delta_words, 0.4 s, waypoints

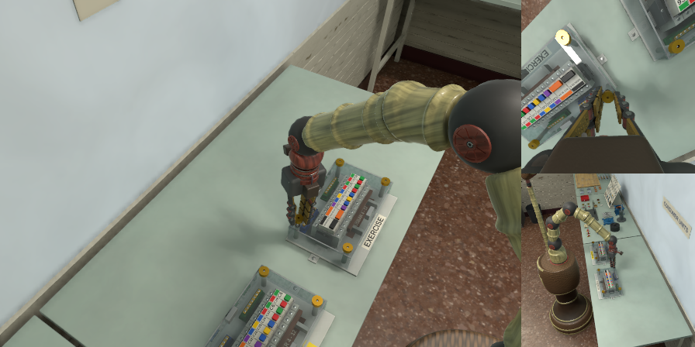R 99 871 644, 0 100 1, -91 0 -41, 22. Base. Camera 975, 0 74 67, 100 0 0

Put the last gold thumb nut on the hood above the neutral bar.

R down 13 close 9 B500500500
